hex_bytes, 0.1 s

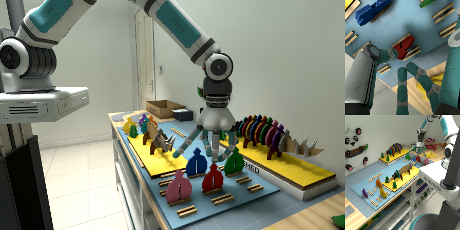R 121 241 507, 0 100 0, 41 0 -91, 21, tips 0 -25 147, 112 -36 130, 9 12 146, -9 12 146, -109 -35 132. Base. Camera 371, 0 22 97, 100 1 0

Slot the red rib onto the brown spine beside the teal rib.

7FE7F6806800800800E7780080F7FA800800800800800800800800800800800800800800800
